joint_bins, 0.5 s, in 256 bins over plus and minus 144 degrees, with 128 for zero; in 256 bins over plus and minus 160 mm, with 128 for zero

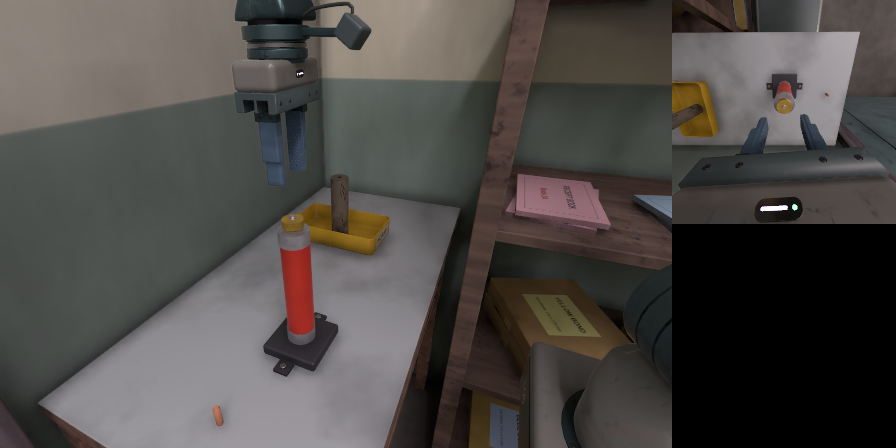R joints -19 8 -23 99 3 73 168, 493 -13 293, 0 -1 -100, -12 99 -1, 46. Torso joints 418. Camera 255 323 424, 41 -79 -46, -89 -45 -1

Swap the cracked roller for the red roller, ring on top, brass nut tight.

done
